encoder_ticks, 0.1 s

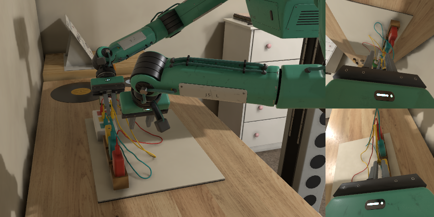R joints 57 12 -73 56 -75 57 -73, 664 75 151, -10 75 -66, 99 12 -1, 11. L joints 36 55 -42 92 93 -73 118, 587 314 219, 8 -57 -82, 99 14 0, 34. Torso joints 784. Base. Camera 639 1071 591, -13 -91 -40, -99 15 0
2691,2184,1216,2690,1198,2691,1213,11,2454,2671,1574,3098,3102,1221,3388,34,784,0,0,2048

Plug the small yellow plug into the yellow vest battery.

2693,2162,1223,2642,1205,2700,1184,0,2454,2671,1574,3099,3102,1221,3388,34,784,0,0,2048
